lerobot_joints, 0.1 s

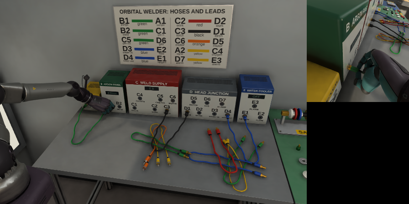R joints -40 85 -66 71 37 37 96, 722 -42 32, 43 -1 -90, -1 -100 0, 0, tips 15 36 106, 19 57 108, 6 43 67, -10 42 60, -22 40 54. Torso joints 688. Base. Camera -316 -541 761, 83 19 -53, 20 -98 -5
{"j1.pos": -39.8, "j2.pos": 84.6, "j3.pos": -66.0, "j4.pos": 71.0, "j5.pos": 37.4, "j6.pos": 37.0, "j7.pos": 96.4, "grip.pos": 0, "thumb_x.pos": 14.6, "thumb_y.pos": 36.0, "thumb_z.pos": 106.1, "index_x.pos": 18.8, "index_y.pos": 57.1, "index_z.pos": 107.6, "middle_x.pos": 6.4, "middle_y.pos": 43.4, "middle_z.pos": 67.4, "ring_x.pos": -10.0, "ring_y.pos": 41.7, "ring_z.pos": 59.8, "little_x.pos": -21.5, "little_y.pos": 40.3, "little_z.pos": 53.9, "t1.pos": 688.1, "forward.pos": 0.0, "left.pos": 0.0, "turn_left.pos": 0.0}

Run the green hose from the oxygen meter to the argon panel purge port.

{"j1.pos": -39.7, "j2.pos": 84.7, "j3.pos": -66.1, "j4.pos": 70.6, "j5.pos": 37.4, "j6.pos": 37.1, "j7.pos": 96.6, "grip.pos": 8, "thumb_x.pos": 18.2, "thumb_y.pos": 29.9, "thumb_z.pos": 107.7, "index_x.pos": 17.8, "index_y.pos": 63.7, "index_z.pos": 107.7, "middle_x.pos": 6.4, "middle_y.pos": 43.1, "middle_z.pos": 72.5, "ring_x.pos": -10.1, "ring_y.pos": 41.5, "ring_z.pos": 61.8, "little_x.pos": -20.9, "little_y.pos": 38.9, "little_z.pos": 57.7, "t1.pos": 688.2, "forward.pos": -0.1, "left.pos": 0.0, "turn_left.pos": 0.0}
